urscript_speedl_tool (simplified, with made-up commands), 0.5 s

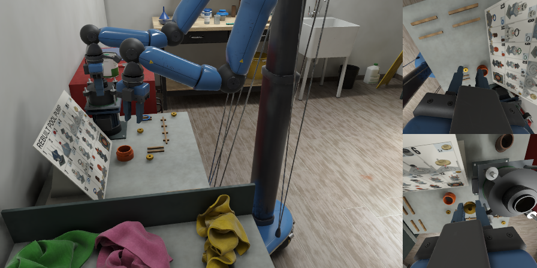R -408 476 1157, 0 100 -1, -26 1 97, 27. L -222 466 905, -8 100 -1, -97 -7 25, 32. Base. Camera 724, 1 50 86, 100 -1 0

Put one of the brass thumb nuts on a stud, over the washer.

right: speedl(in_tool([0.107, 0.091, -0.049, 0.00, 0.00, 0.00]), a=5)
right: rq_move(217)
left: speedl(in_tool([0.000, 0.000, 0.000, 0.00, 0.00, 0.00]), a=5)
left: rq_move(169)
set_base([0.000, 0.000, 0.000])
